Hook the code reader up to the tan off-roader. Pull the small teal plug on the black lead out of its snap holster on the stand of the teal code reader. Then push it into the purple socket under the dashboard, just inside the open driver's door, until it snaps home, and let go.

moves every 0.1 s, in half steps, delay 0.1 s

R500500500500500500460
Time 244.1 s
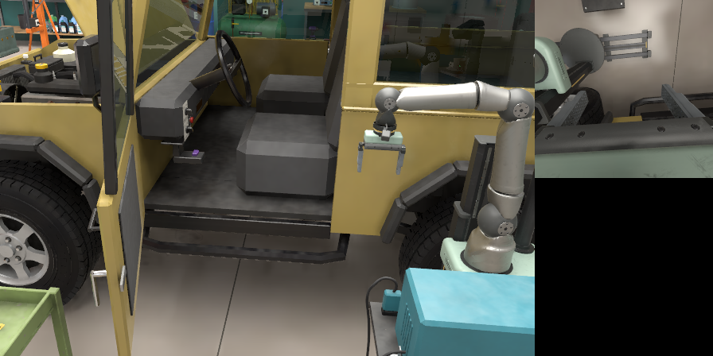C525 R585658600500600500401500511110e675598589

R497504488496500500500
R496508468492500500500
R493514444486500501500
R490518426478500503500
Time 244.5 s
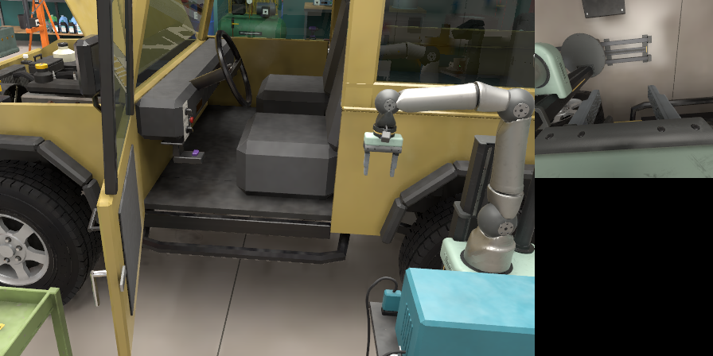C525 R585659595500600496401500511070e675598588

R487522413474500504500
R486524403472500504500
R486526399470500504500
R488526399470500504500
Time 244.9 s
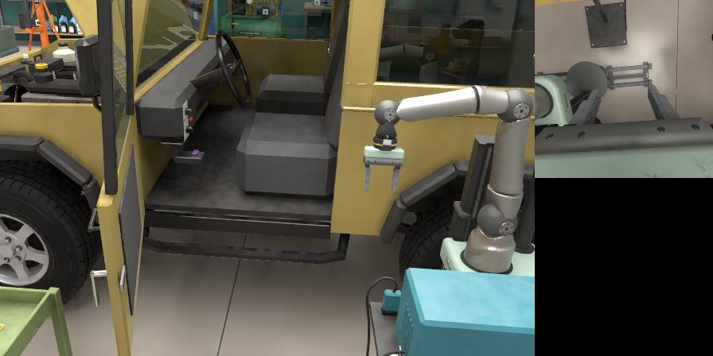C525 R582664575497597476401500511070e674598588

R490526398470500504500
R492526398470500504500
R492528400470500504500
R494530400470500504500
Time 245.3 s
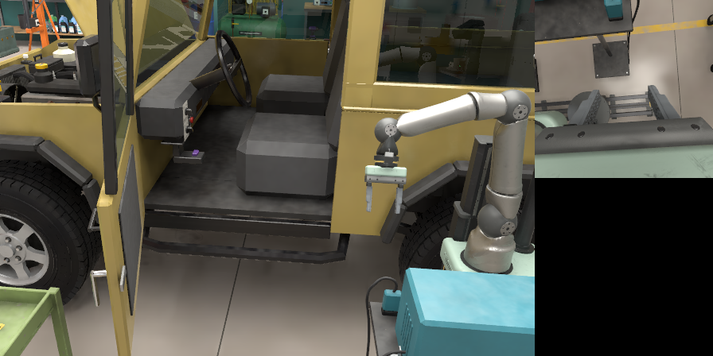C525 R580670553495589456401500511070e671598586

R496534402470498504500
R496540408472500504500
R498544408472500504500
R501546410472500504500
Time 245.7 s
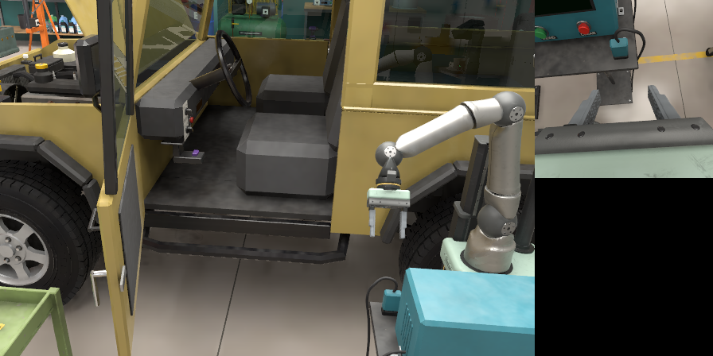C525 R579677534494580440401500511070e667599584

R499544420474500504500
R500538434478500503500
R501528452484500503500
R500518470490500503500
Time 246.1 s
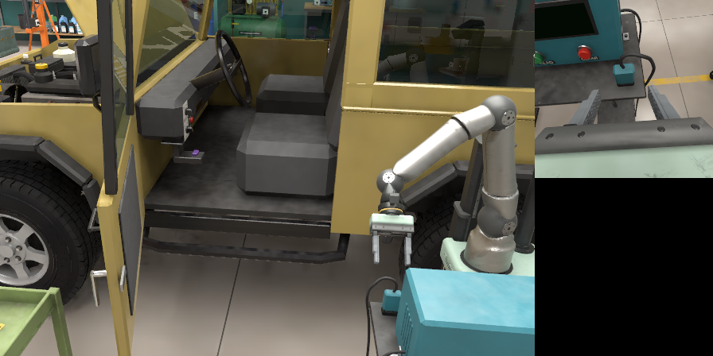C525 R579687515492566425401500510070e659601580

R499510484
R500504494498500500500
hold
hold
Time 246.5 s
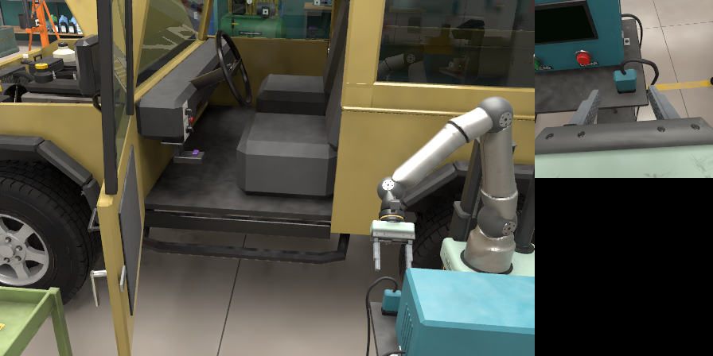C525 R579689512492563423401500510070e656602579

R500502496
R497510480e486504501
R492522460500502500500
R489538445
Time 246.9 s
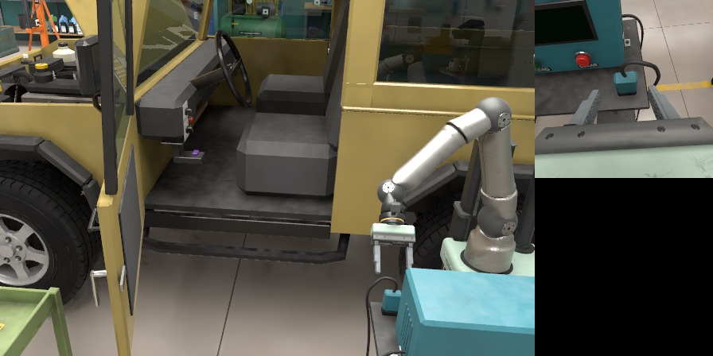C525 R579690510492563423401500510070e655602579

R490550436
R491552444
R494544460
R496532474
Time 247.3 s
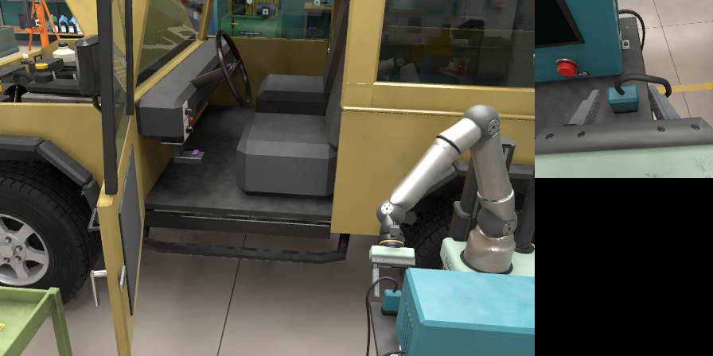C525 R577701496492563423401500511070e645607574

R499522484
R500510492
hold
R500500500
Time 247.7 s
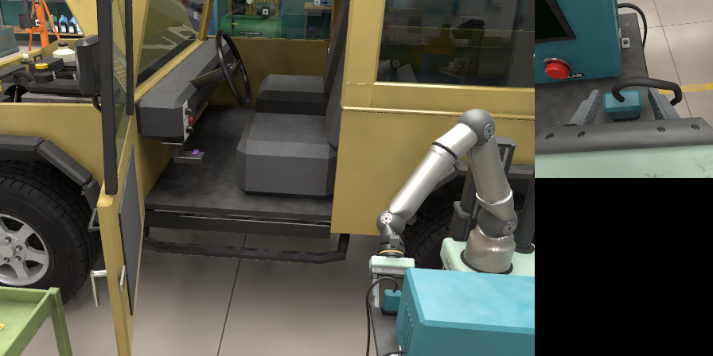C525 R577705493491563423401500511070e641609572

hold
R500500500500502500460
R500500500500502500460
R500500500500500500460
R498500500500500500460
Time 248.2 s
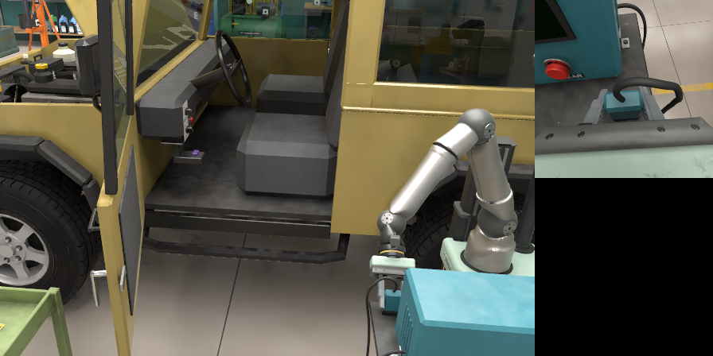C525 R577705493491563423401500512044e642609572

R498498500500500500490
R498492500500500500490
R500480500500500502490
R500464502
R506454508
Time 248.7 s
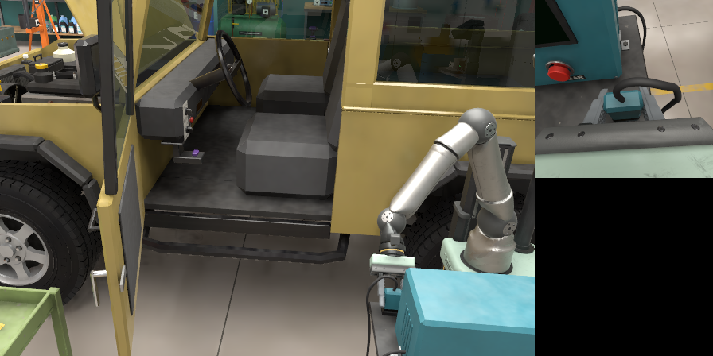C525 R577704493491563423401500512044e642608572

R524456525
R541456544
R554462557
R556468561
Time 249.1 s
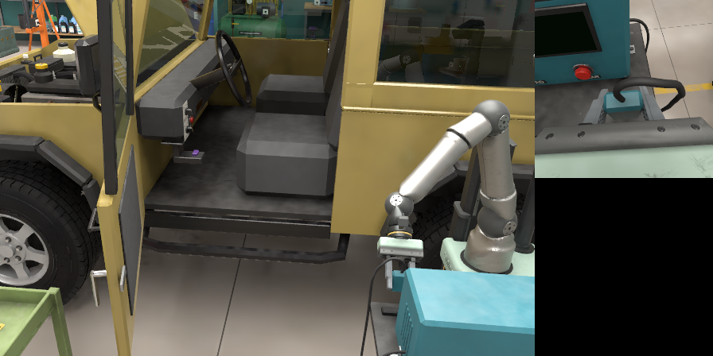C525 R583693500490563423401499512044e653603576

R556470561
R554472557
R545478547
R532484534
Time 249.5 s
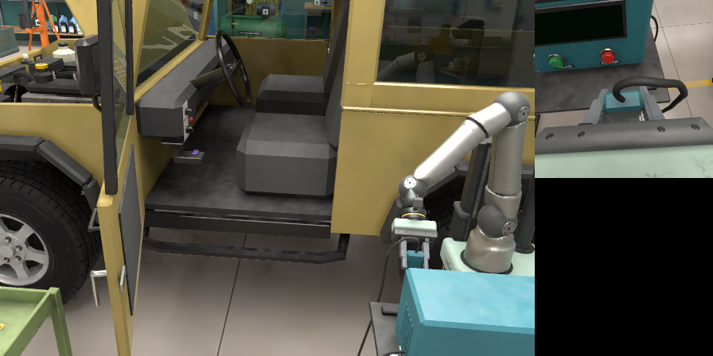C525 R593687512490563423401499512044e669599583

R517492517
hold
hold
hold
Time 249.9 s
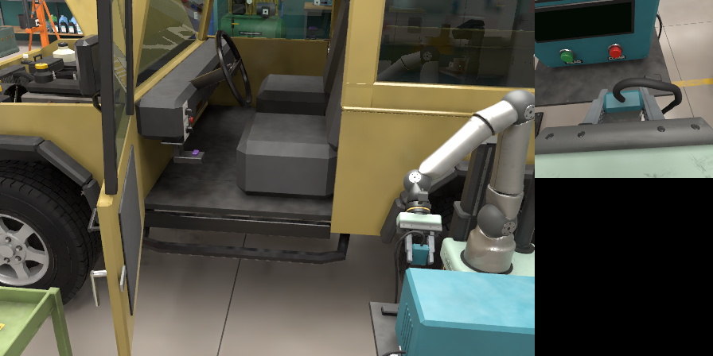C525 R598685516491563423401500512044e675598585

hold
hold
hold
hold
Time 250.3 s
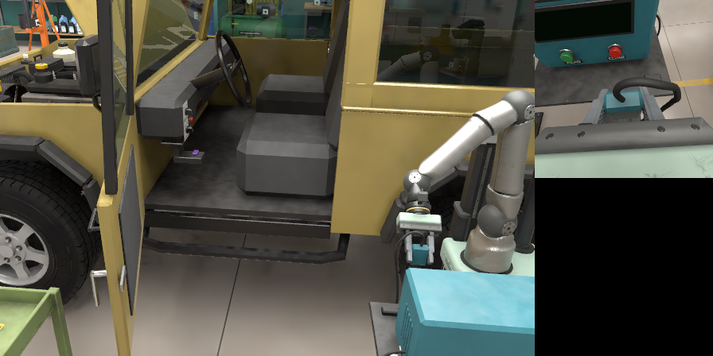C525 R598685516491563423401500512044e675598585

hold
hold
hold
hold
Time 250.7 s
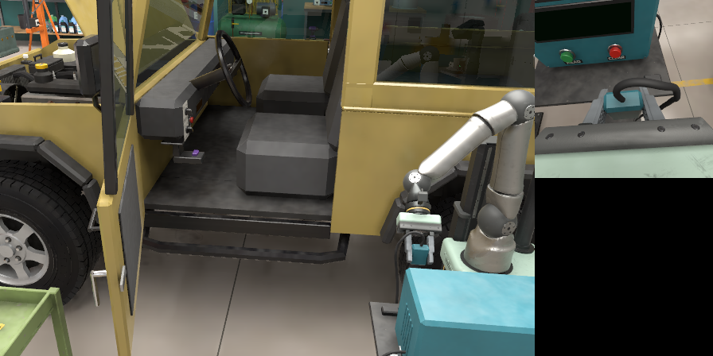C525 R598685516491563423401500512044e675598585

hold
hold
hold
hold
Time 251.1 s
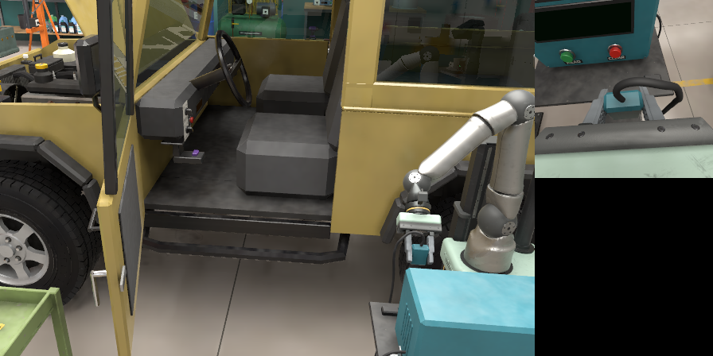C525 R598685516491563423401500512044e675598585

hold
hold
hold
hold
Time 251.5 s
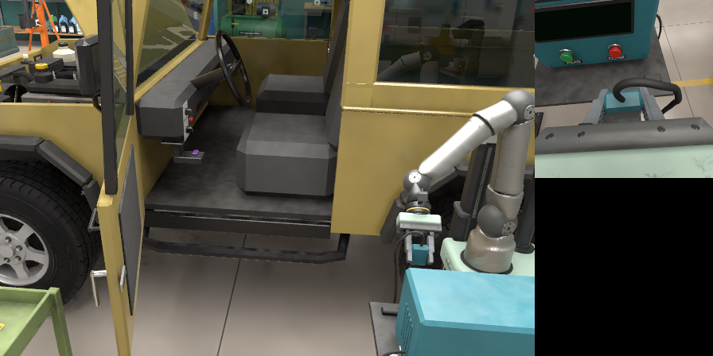C525 R598685516491563423401500512044e675598585

hold
hold
hold
hold
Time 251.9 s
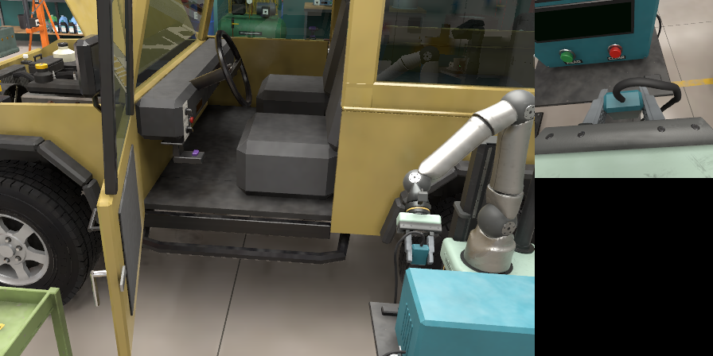C525 R598685516491563423401500512044e675598585

hold
hold
hold
hold
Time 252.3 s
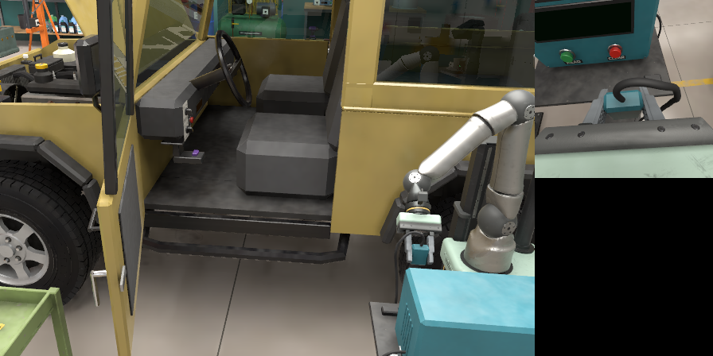C525 R598685516491563423401500512044e675598585

hold
hold
hold
hold
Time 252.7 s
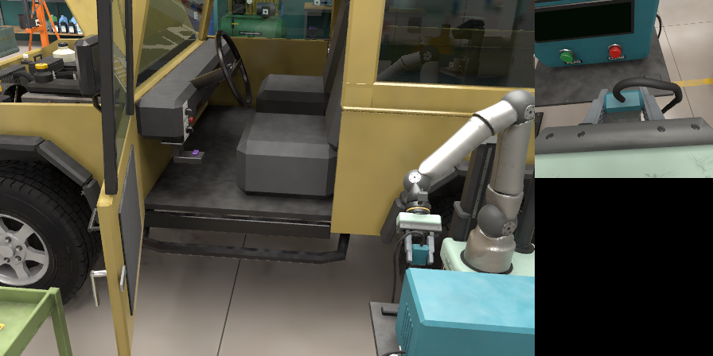C525 R598685516491563423401500512044e675598585

hold
B500500499
B500498495
B500496489
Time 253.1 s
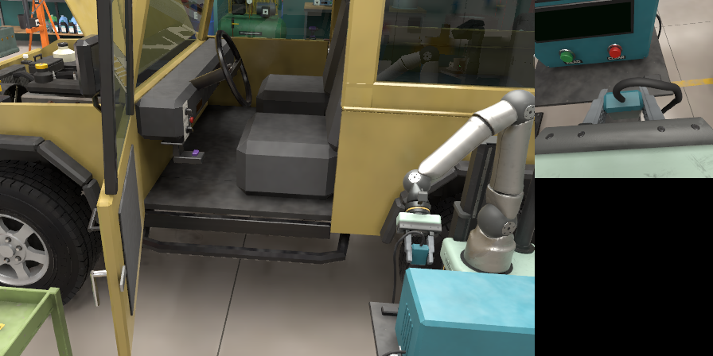C525 R598685517490563423401500512044e675598585

B500493482
B500491475
B501488469
B501486464
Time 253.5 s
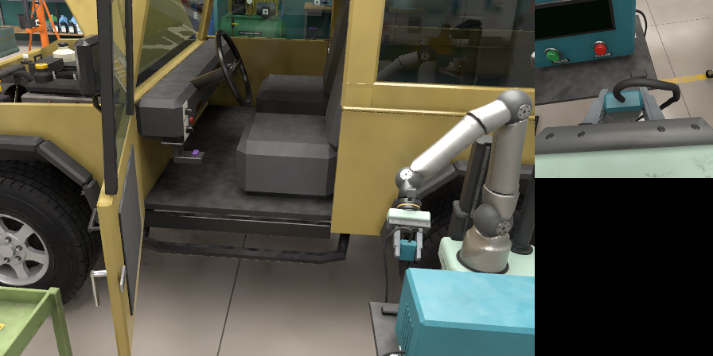C525 R589685523486563424402500518044e672598586

B501483459
B502481453
B503478448
B505475443
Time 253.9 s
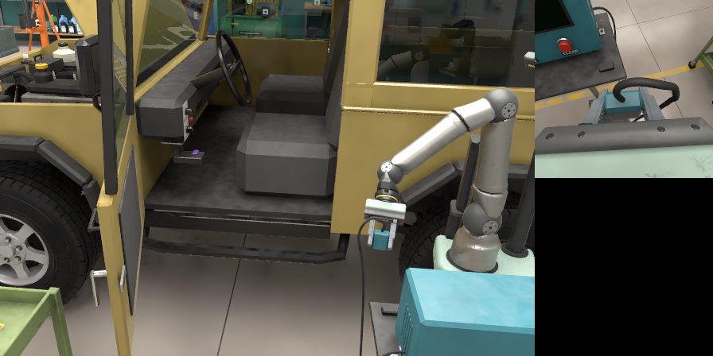C525 R572685536476563426405500531044e663598588

B507472438
B508470434
B510468430
B514466427
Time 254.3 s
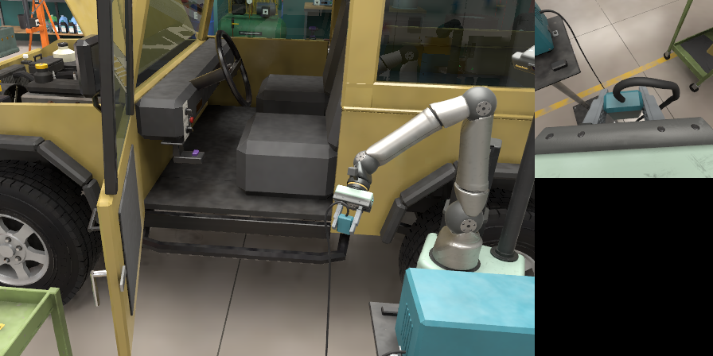C525 R549685559462563432413500549044e649598591

B517464424
B519463421
B522464419
B525464418
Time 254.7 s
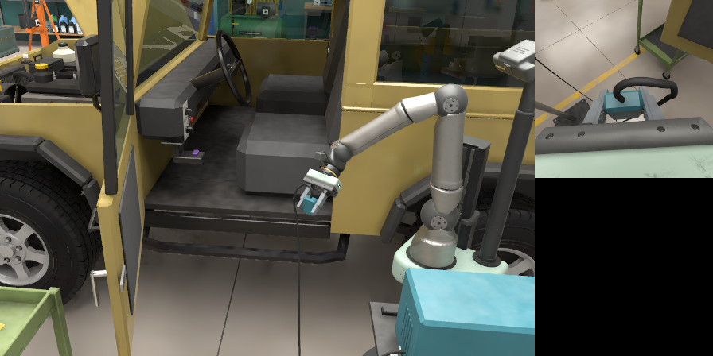C525 R528685584449563442425500566044e630598596

B528464417
B531466417
B533468416
B534470416
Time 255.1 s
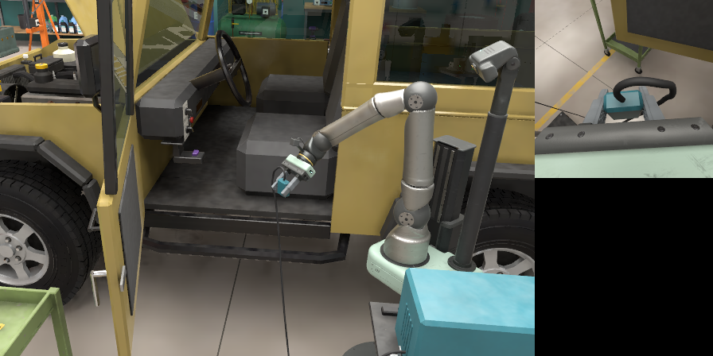C525 R505685620434563459446500584044e610598602

B536473417
B537477419
B536480421
B536482423
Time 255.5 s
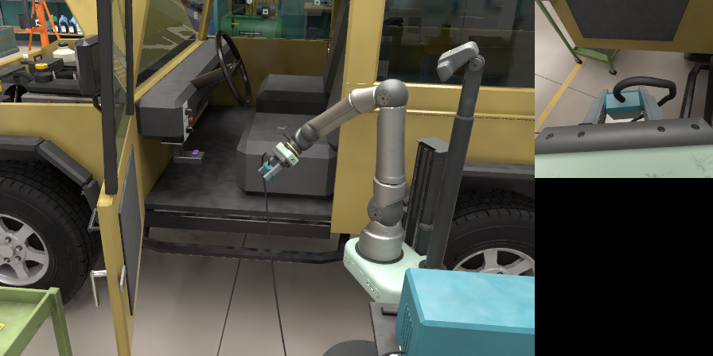C525 R494685651426563476469500595044e590598608

B535485426
B533489429
B531492433
B529493436
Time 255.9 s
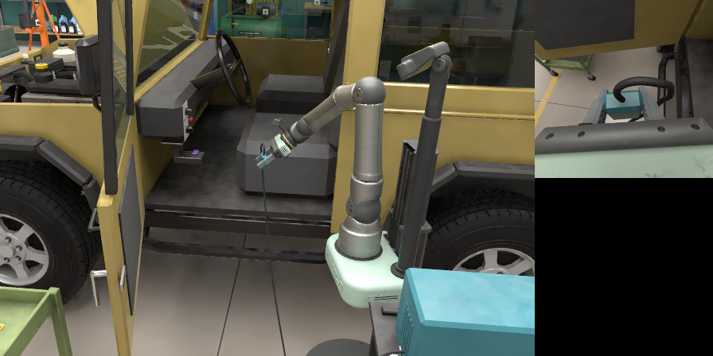C525 R490685673423563492489500599044e574598614

B527495441
B524497446
B521499451
B518500456
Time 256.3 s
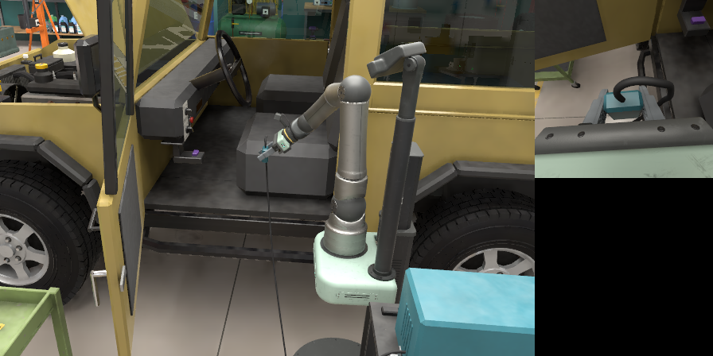C525 R492685692423563506507500600044e564598618

B516499462
B513500468
B510501473
B507501479
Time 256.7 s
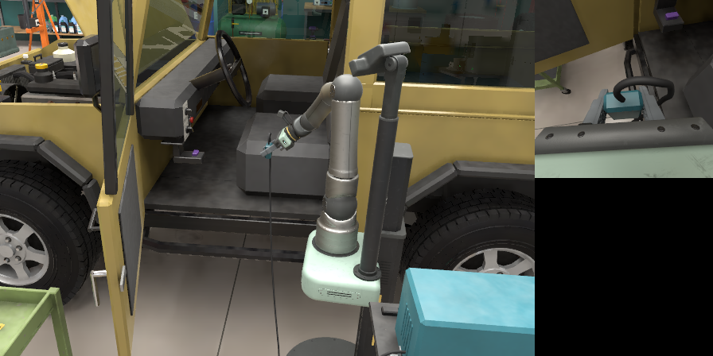C525 R496685703424563516520500598044e558598620

B505501486
B503500493
hold
hold
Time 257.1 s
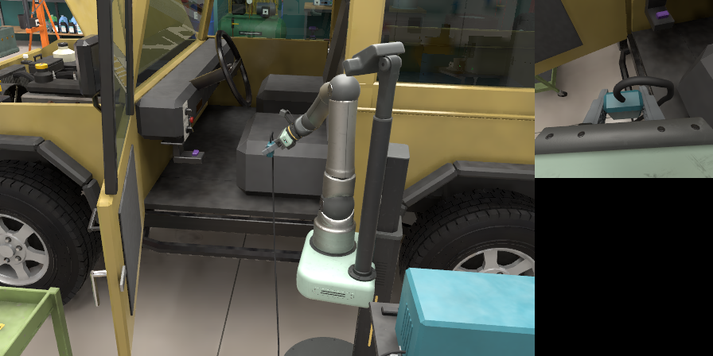C525 R498685706425563519524500597044e556598621

hold
hold
hold
hold
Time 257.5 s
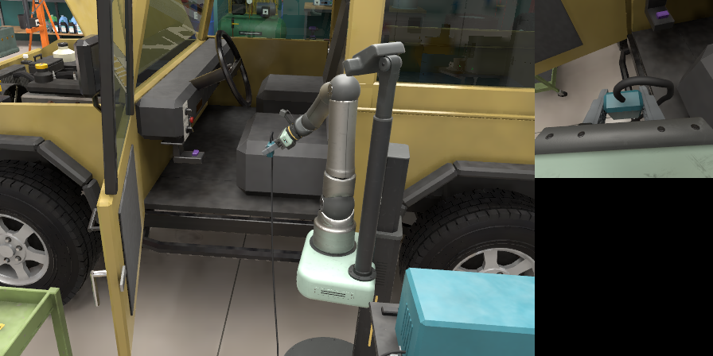C525 R498685706425563519524500597044e556598620

hold
hold
hold
hold
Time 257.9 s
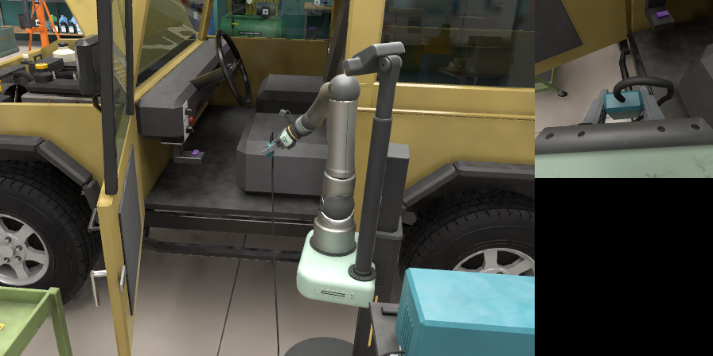C525 R498685706425563519524500597044e556598620

hold
hold
hold
hold
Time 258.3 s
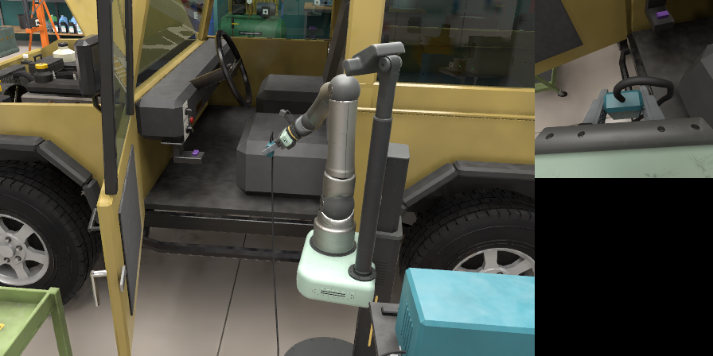C525 R498685706425563519524500597044e556598620

hold
R498500502
R487502511
R471504524500498500500
